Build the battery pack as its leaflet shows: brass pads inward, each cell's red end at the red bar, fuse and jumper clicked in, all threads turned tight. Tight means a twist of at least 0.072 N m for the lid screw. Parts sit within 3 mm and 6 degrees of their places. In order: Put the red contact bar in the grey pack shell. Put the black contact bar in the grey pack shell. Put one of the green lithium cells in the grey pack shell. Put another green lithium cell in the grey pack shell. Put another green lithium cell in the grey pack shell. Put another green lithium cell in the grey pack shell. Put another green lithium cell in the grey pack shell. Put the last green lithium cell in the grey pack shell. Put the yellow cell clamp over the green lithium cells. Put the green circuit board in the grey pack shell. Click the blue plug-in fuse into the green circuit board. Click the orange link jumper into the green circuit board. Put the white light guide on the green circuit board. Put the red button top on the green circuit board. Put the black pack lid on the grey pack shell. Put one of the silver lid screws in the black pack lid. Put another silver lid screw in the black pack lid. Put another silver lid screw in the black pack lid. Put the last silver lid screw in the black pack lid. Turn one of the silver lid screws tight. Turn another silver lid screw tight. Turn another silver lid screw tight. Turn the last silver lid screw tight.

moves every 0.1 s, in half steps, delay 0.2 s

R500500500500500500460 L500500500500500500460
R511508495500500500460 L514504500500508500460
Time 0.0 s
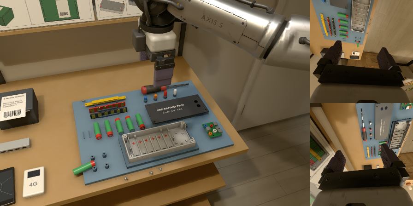C544 R519591450500600500531500405094e579559504 L498588370500600500531500405094e569546330

R528518489500500500460 L534512502500520500460
R552532481500500500460 L562524500500532500500
R567544475 L584532501500546500500
R577552472 L598536501500554500460
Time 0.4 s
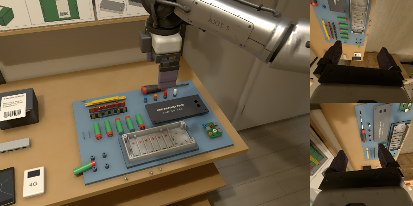C544 R527596447500600500531500405068e583560504 L507592370500600500513500401082e574548327

R579552471 L601538501500556500463
R577550472 L602538503500558500500
R575548473 L602538503500558500500
R567544475 L603538500501556497500
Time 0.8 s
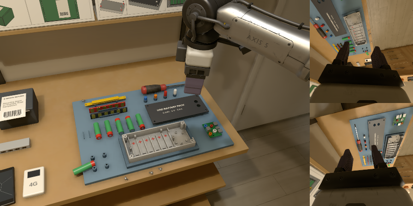C544 R542606441500600500531500405050e596559502 L527599370499600500475499403054e589550316

R555538479 L603536500501556497500
R540526484 L601536501500556500500
R525516491 L602538503500556500500e544484465
R514508496 L599536502500556500500
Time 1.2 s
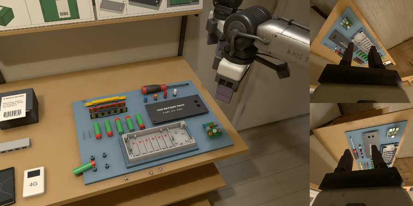C544 R554614436500600500531500405050e605558500 L550607370500600500436500423040e601548308

L594534501500554500500
L585532502502548499500
L570526502502538499500
L548518500500528500500
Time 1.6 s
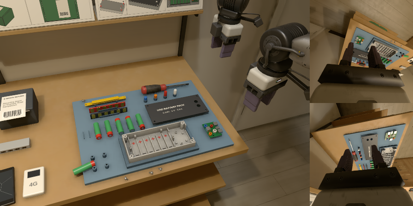C544 R556615435500600500531500405050e606558499 L571615370500600500411500455040e609545302

L533512500500518500500
L517506501500508500500
hold
hold
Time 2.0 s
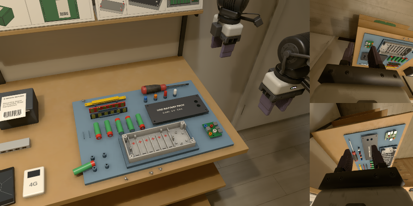C544 R556615435500600500531500405050e606558500 L579618370500600500405500469040e612544300

hold
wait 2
B501500496
B504500490
B507500483
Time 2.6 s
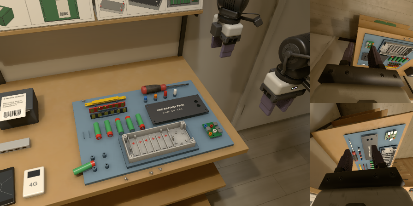C544 R556615436500600500531500405050e606558499 L578618370500600500405500469040e612544300

B509500476
B511500470
B514501464
B517501458
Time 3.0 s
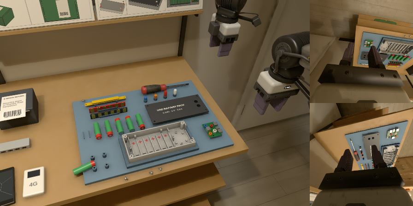C544 R554615438500600500524500403050e608558498 L572618371500600500403500476040e600544299

B520501452
B523503447
B525505442
B528506437
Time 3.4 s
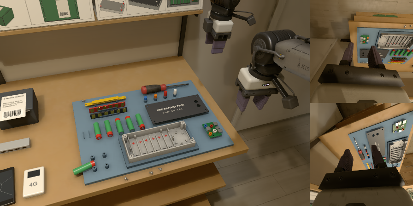C544 R549615443500600500510500400050e611558495 L557618374500600500400500490040e575544299

B530508433
B532510429
B535513425
B536516423
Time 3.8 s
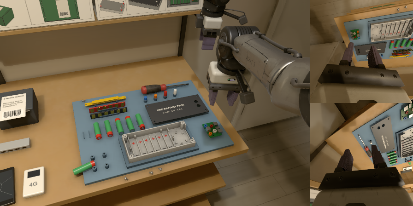C544 R543615448500600500489500401050e614558486 L537618379500600500401500511040e539544302

B536518421
B536521419
B536525418
B535527417
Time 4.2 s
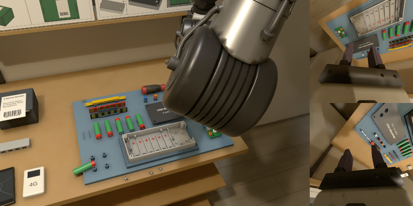C544 R536615451500600500466500406050e614558471 L513618386500600500406500534040e497544310

B533529416
B530531417
B528532418
B526533420
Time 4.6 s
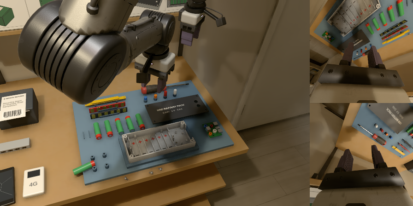C544 R531615452500600500445500416050e611558451 L494618393500600500416500554040e456544325

B523534421
B519534424
B516532427
B514530431
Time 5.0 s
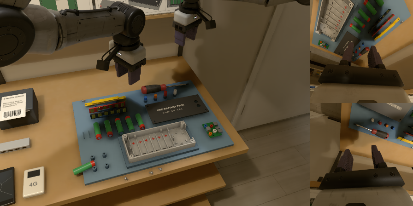C544 R526615449500600500425500434050e604558429 L474618402500600500434500575040e424544344

B511529435
B508527439
B506524443
B504522449
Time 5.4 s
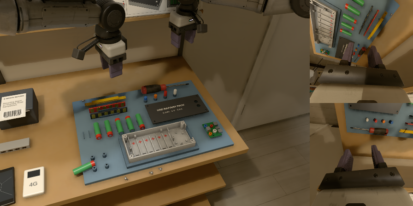C544 R524615445500600500413500451050e597558409 L464618409500600500451500587040e403544363

B503519455
B503516460
B501514466
B500511473
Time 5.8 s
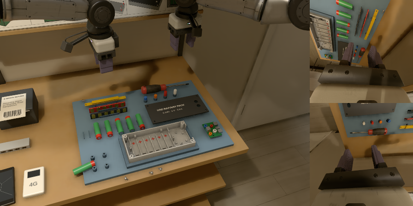C544 R523615441500600500407500462050e590558395 L460618414500600500462500593040e392544377

B501508480
B500505486
B500503493
hold
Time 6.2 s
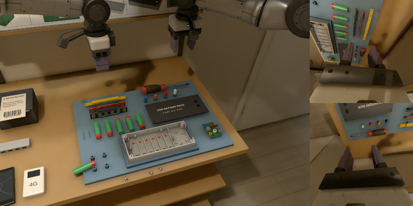C544 R523615439500600500405500470050e587558388 L457618417500600500470500595040e388544384

R499500503
hold
hold
hold
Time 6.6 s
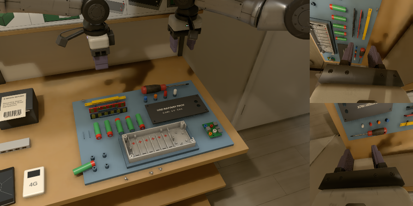C544 R523615438500600500405500470050e587558388 L458618417500600500470500595040e388544384

hold
R500508500e500508500 L500508500e500508500
R500522500e500522500 L500522500e500522500
R500536500e500536500 L500536500e500536500
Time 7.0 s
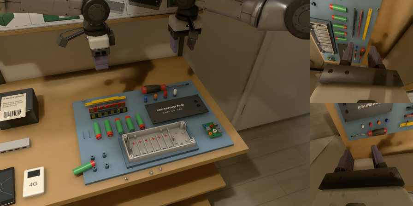C544 R523616438500600500405500470050e587558388 L457619417500600500470500595040e388545384

R500548500e500542500 L500548500e502542499
R500550500e498542501 L500550500e503544501
R500546500e500542500 L500546500e503542501
R500540500e500540500 L500540500e500540500
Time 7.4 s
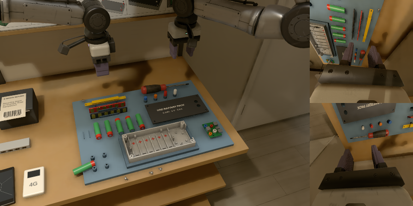C544 R523625438500600500405500470050e587567388 L457627417500600500470500595040e388554384

R500538500e500540500 L500538500e500540500
R500542500e500540500 L500540500e500542500
R500540500e500540500 L500540500e500540500
R500538500e500540500 L500538500e500540500
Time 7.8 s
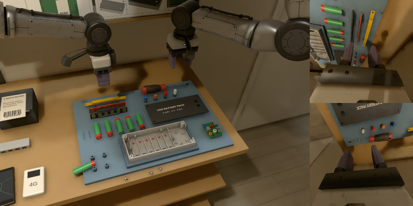C544 R523635438500600500405500470050e587576388 L457638417500600500470500595040e388563384

R500534500e500540500 L500534500e498540501
R500524500e502536499 L500524500e496534500
hold
hold
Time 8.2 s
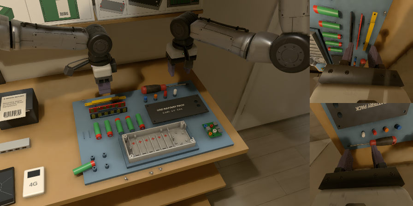C544 R523642438500600500405500470050e587584388 L457645417500600500470500595040e388571384

hold
hold
hold
R511500488500486500500 L502518496500500500480
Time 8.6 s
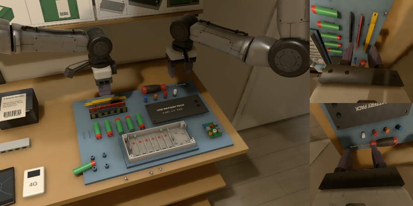C544 R523642438500600500405500470050e587585388 L457645417500600500470500595040e387571384

R529500474500468500500 L506538494
R551502457500446500500 L509544492
R562502445500430500500 L507542493
R571500437500420500500 L504532495500498500500
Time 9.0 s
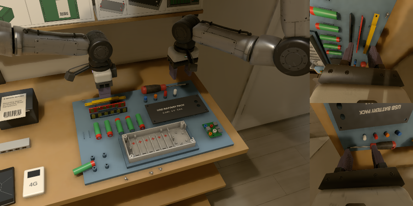C544 R529642433500600500414500448050e597581389 L458651416500600500470500595027e390573384

R575500432500414500500 L502520496
R578500433500412500500 L502510499
R575500435498414501500
R568502439497422499500
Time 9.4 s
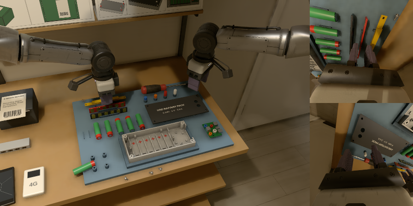C544 R545642418500600501463501407050e619568396 L459656415500600500469500595020e392575383

R561502446499432498500
R548500457500444500500
R538500466500458500500
R525500476500470500500 L500500500
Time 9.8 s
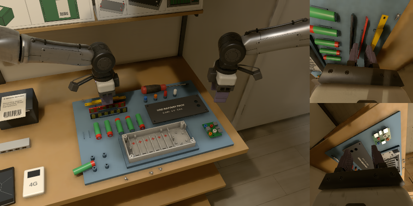C544 R557642407500600500510500401050e631558403 L459656415500600500469500595020e392575383

R515500486500482500500
R507500496500492500500
hold
R500500500
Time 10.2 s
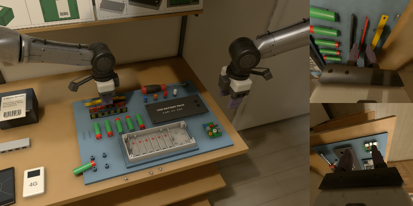C544 R562642402500600500530500405050e633555405 L459656415500600500469500595020e392575383

hold
L500502500500500500496
L500516500
L500528500
L502528499
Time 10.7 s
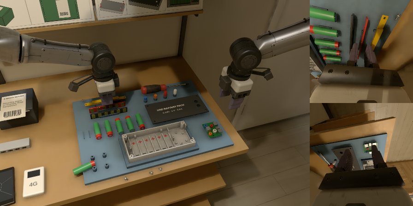C544 R562642402500600500530500405050e633555405 L459659415500600500469500595020e393575383

L502520499
L500510500
hold
hold
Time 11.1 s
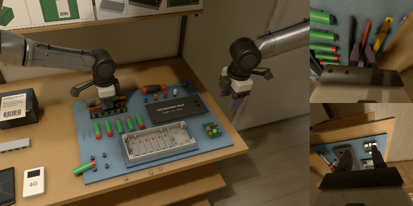C544 R562642402500600500530500405050e633555405 L459662415500600500469500595016e395577383

L500500500498500501484
hold
hold
hold
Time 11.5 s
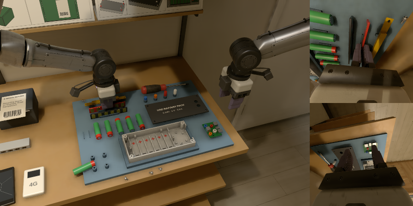C544 R562642402500600500530500405050e633555405 L459662415500600499469500595004e395577383

hold
hold
L500484500
L500468500
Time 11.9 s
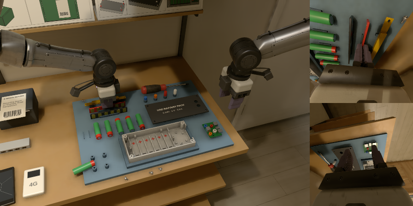C544 R562642402500600500530500405050e633555405 L459662415500600499469500595003e395577383

L498454501
L503448498
L516462487
L533480474502500499500
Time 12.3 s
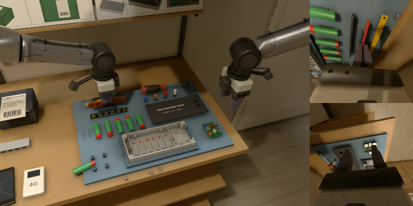C544 R562642403500600500530500405050e633555405 L459653415500600500469500595003e391574383

L556492454501500497500
L573498441501500497500e540528481
L579500435501500497500
L582500435501500497500
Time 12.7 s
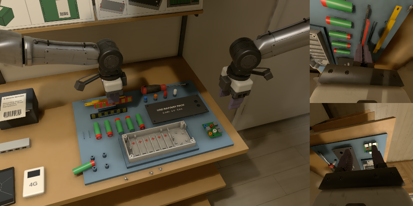C544 R562642402500600500530500405050e633555405 L472650404501600500469500595003e397578379

L581500433501500497500
L577500436501500497500
L566506443501500497500
L554510455501500497500
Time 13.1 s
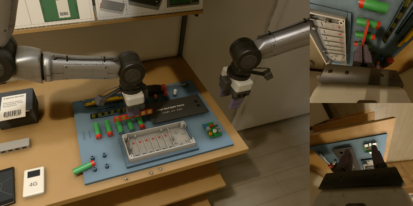C544 R563642402500600500530500405050e633555405 L489651389503600501469500595003e409584372

L539510468
L523508480
L509506492
L503502498
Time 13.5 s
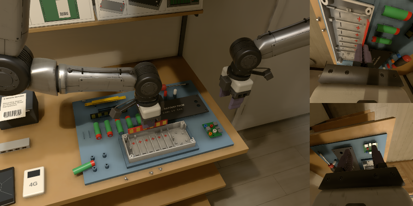C544 R563642402500600500530500405050e633555405 L497653383504600501469500595003e416587368

hold
hold
L498500501
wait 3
L499512498499500498500
L497524499e499500510
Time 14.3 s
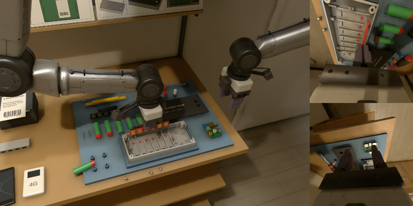C544 R562642402500600500530500405050e633555405 L497653383504600501469501595003e417587368

L497524499
L498518501499502498500
L499510498
L496504498498500501500
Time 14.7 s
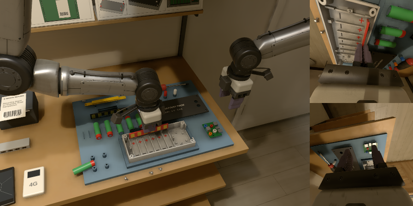C544 R563642403500600500530500405050e633555405 L496658383505600500470502595003e417587369

L497502499499500506500
L500504500498500508500
L501506502497500507500
L499504503498500504500
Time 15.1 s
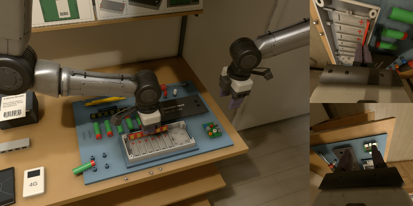C544 R563642402500600500530500405050e633555405 L496658383503600499470502595003e418588369

L499502503
hold
hold
L501500502500500500510
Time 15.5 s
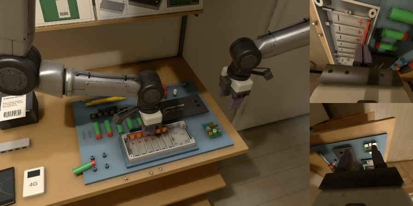C544 R562642402500600500530500405050e633555405 L496659383500600498470502595003e419588370

L501500502500500500509
hold
hold
hold
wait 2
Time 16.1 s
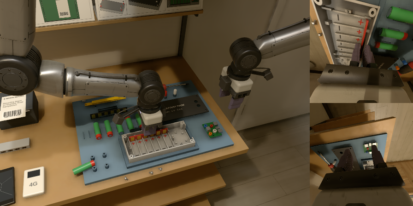C544 R562642402500600500530500405050e633555405 L496659383500600498470502595012e419588370

hold
L500498500
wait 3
L499484498
L496470500500500500508
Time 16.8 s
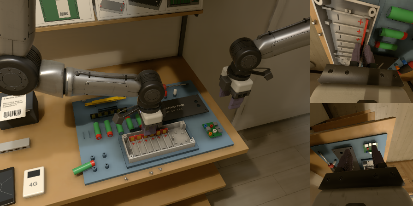C544 R562642402500600500530500405050e633555405 L496659383500600498470502595012e419588370

L485474510
L471486521
L450494537501500502500
L432498546
